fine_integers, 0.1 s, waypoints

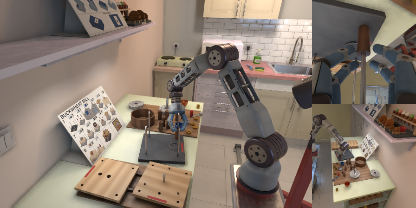R 683 -233 93, -21 52 -83, -91 -41 -2, 34, tips 18 -25 147, 18 25 147, -18 19 146, -18 -19 146. Base. Camera 550 812 746, 22 -88 -43, -97 -25 1
68285,-23278,9319,-22829,14731,6830,3381,1841,-2500,14715,1842,2481,14683,-1842,1860,14554,-1842,-1857,14554,0,0,0

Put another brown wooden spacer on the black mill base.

68285,-23276,10736,-22829,14731,6829,3332,1841,-2480,14710,1842,2477,14634,-1842,2354,14591,-1842,-2351,14591,0,0,0
